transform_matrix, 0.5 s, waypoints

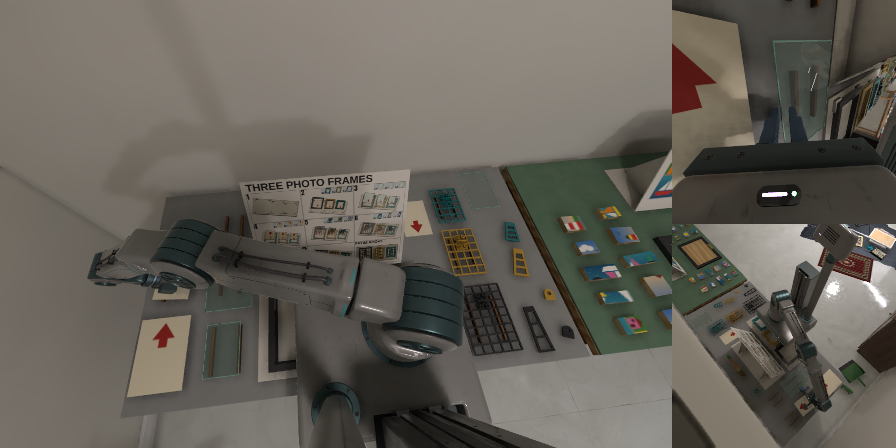R 256 496 12, 1 -68 -73, 1 -73 68, 14. Base. Head -6 62. Camera -13 144 796, 47 -5 -88, -10 -99 0
matrix: 1.000 0.006 0.013 0.256 0.013 -0.730 -0.683 0.496 0.006 0.683 -0.730 0.012; gripper: 0.014
base: 0.000 0.000 0.000
head: -0.103 1.083

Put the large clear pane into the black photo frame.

matrix: 1.000 0.006 0.013 0.256 0.013 -0.731 -0.682 0.487 0.006 0.683 -0.731 0.007
